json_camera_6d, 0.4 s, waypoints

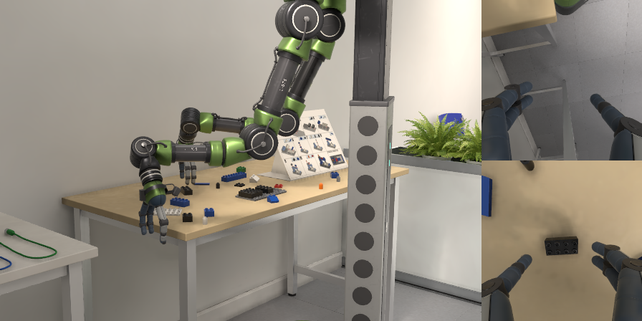R -207 65 2317, 0 98 18, 36 16 -92, 91, tips 0 -55 145, 12 53 146, -12 54 146. L -244 208 1739, 0 98 17, 53 15 -83, 88, tips 0 53 145, 12 -52 146, -12 -52 146. Base. Camera 1310, 0 -98 -17
{"right": {"position": [-0.207, 0.065, 2.317], "rotation": [0.932, -0.066, 0.356, 0.362, 0.163, -0.918], "gripper": 0.091, "thumb": [0.000, -0.055, 0.145], "index": [0.012, 0.053, 0.146], "middle": [-0.012, 0.054, 0.146]}, "left": {"position": [-0.244, 0.208, 1.739], "rotation": [0.846, -0.093, 0.525, 0.533, 0.148, -0.833], "gripper": 0.088, "thumb": [0.000, 0.053, 0.145], "index": [0.012, -0.052, 0.146], "middle": [-0.012, -0.052, 0.146]}, "base": [0.000, 0.000, 0.000]}

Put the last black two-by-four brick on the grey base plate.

{"right": {"position": [-0.207, 0.098, 2.323], "rotation": [0.941, -0.055, 0.333, 0.338, 0.168, -0.926], "gripper": 0.076, "thumb": [0.000, -0.048, 0.145], "index": [0.012, 0.044, 0.146], "middle": [-0.012, 0.045, 0.146]}, "left": {"position": [-0.244, 0.208, 1.739], "rotation": [0.846, -0.094, 0.525, 0.533, 0.147, -0.833], "gripper": 0.088, "thumb": [0.000, 0.053, 0.145], "index": [0.012, -0.052, 0.146], "middle": [-0.012, -0.052, 0.146]}, "base": [0.000, 0.000, 0.000]}
